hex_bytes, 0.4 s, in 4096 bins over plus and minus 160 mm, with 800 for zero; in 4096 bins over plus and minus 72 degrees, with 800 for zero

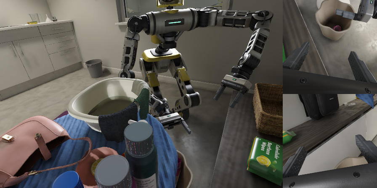R 131 533 535, 26 8 -96, -96 4 -26, 100. L 361 415 613, -56 76 -32, -38 10 92, 80. Camera 980, -4 49 87, 100 8 0

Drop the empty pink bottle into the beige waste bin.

A6C7ED6B185C85B7D5173800800800800800800453
